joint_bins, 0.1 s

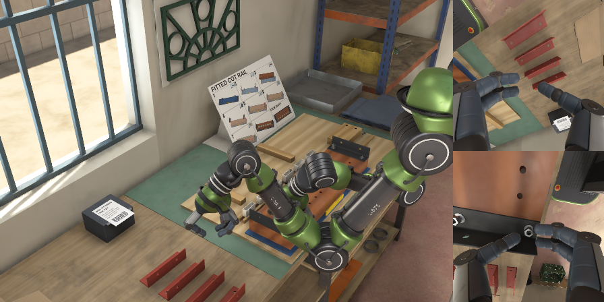R joints -63 25 97 -29 -93 -141, 381 248 88, 1 0 -100, -97 -26 -1, 20, tips 0 -20 130, 12 17 130, -12 17 131. L joints 32 22 125 -17 -104 -165, 470 500 194, 6 5 -100, 55 83 7, 26, tips 0 22 129, 12 -21 130, -12 -21 130. Torso joints 543. Base. Camera -137 1187 1033, 53 -66 -54, -79 -62 -2

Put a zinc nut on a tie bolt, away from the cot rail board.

128 130 129 128 126 127 38 128 128 128 128 128 128 128 128 128 128 128 128 128 128 128 53 128 128 128 128 128 128 128 128 128 128 128 128 128
